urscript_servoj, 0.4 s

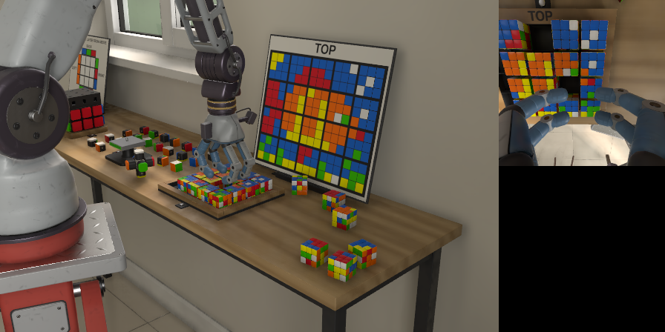R joints 57 34 122 0 23 99, 526 -386 842, 1 0 -100, -92 -39 0, 34, tips 18 -25 130, 18 25 130, -18 25 130, -18 -26 131. Torso joints 415. Base. Camera -568 -62 1286, 89 -31 -34, -34 -94 -2
servoj([1.0030, 0.5981, 2.1379, 0.0077, 0.4008, 1.7264])
rq_move(186)
set_thumb([0.018, -0.025, 0.130])
set_index([0.018, 0.025, 0.130])
set_middle([-0.018, 0.025, 0.130])
set_ring([-0.018, -0.026, 0.131])
set_torso([0.415])
set_base([0.000, 0.000, 0.0000])

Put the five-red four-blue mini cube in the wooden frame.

servoj([1.2566, 0.5673, 2.2081, -0.0152, 0.3659, 1.4632])
rq_move(187)
set_index([0.018, 0.024, 0.130])
set_ring([-0.018, -0.025, 0.131])
set_base([0.000, 0.000, 0.0001])
